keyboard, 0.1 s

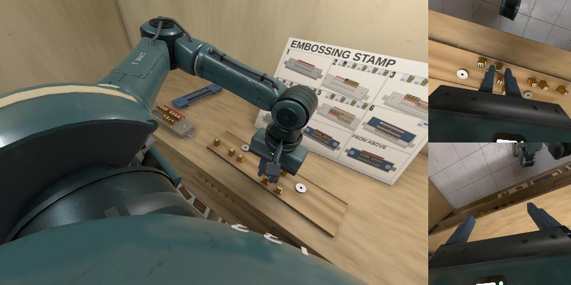R 438 184 -236, 0 100 0, -65 0 76, 110. L 137 390 252, 0 100 0, -78 0 62, 21. Base. Head 49 47. Camera 441, 0 73 68, 100 0 0

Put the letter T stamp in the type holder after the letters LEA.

L> d1 f2
